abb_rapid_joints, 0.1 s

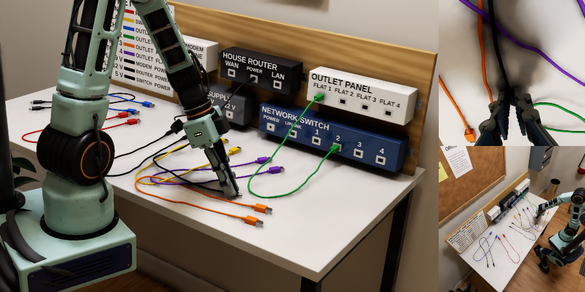R joints -19 11 2 136 -46 35 112, 403 26 823, 26 -33 -91, 79 61 0, 11. Torso joints 228. Base. Camera -345 -1007 1492, 52 75 -41, 83 -55 4
MoveAbsJ [-19.5,10.8,2.2,135.7,-45.8,34.9,112.3], vmax, fine, tool0;
g_MoveTo 10.5;
Set_torso [228.3];
Set_base [0.0,0.0,0.0];

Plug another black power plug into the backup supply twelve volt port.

MoveAbsJ [-19.2,10.3,2.3,135.5,-44.9,35.5,111.2], vmax, fine, tool0;
g_MoveTo 0.0;
Set_base [0.2,0.1,0.0];
